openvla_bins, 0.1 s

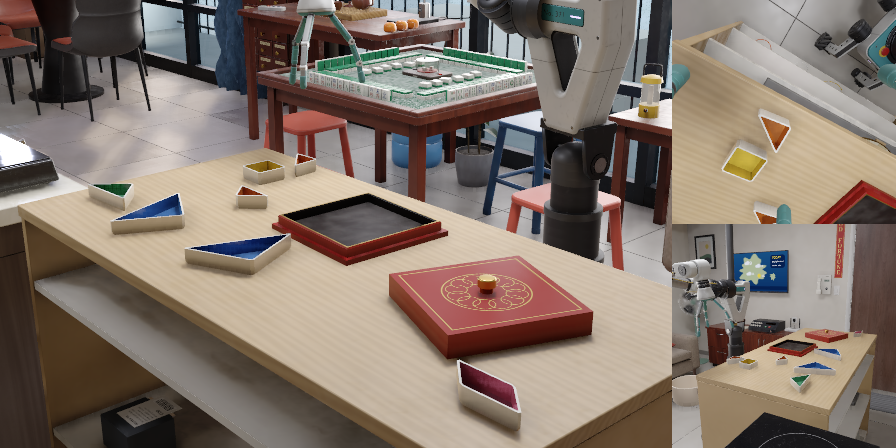R -37 -320 2220, 4 98 20, 65 13 -75, 175, tips 0 -96 200, 83 48 200, -83 48 200. Base. Camera 652, -1 -94 -35

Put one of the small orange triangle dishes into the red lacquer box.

126 136 125 127 116 124 255 128 128 128 128 128 128 128 128 128 128 128 128
